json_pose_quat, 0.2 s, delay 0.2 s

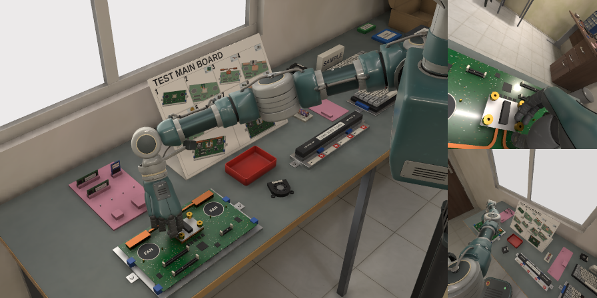R 573 141 850, 6 -7 -100, -66 75 -9, 17, tips 15 30 125, 24 61 125, 6 63 125, -10 40 65, -21 40 59. Base. Camera 189 948 1802, 23 -75 -63, -96 -29 0
{"arm": {"position": [0.573, 0.141, 0.850], "rotation": [0.014, -0.354, 0.934, -0.042], "gripper": 0.017, "thumb": [0.015, 0.030, 0.125], "index": [0.024, 0.061, 0.125], "middle": [0.006, 0.063, 0.125], "ring": [-0.010, 0.040, 0.065], "little": [-0.021, 0.040, 0.059]}, "base": [0.000, 0.000, 0.000]}

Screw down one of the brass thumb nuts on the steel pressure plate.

{"arm": {"position": [0.575, 0.141, 0.849], "rotation": [0.018, -0.349, 0.936, -0.042], "gripper": 0.011, "thumb": [0.015, 0.036, 0.125], "index": [0.023, 0.058, 0.126], "middle": [0.006, 0.059, 0.126], "ring": [-0.010, 0.040, 0.066], "little": [-0.021, 0.039, 0.060]}, "base": [0.000, 0.000, -0.001]}
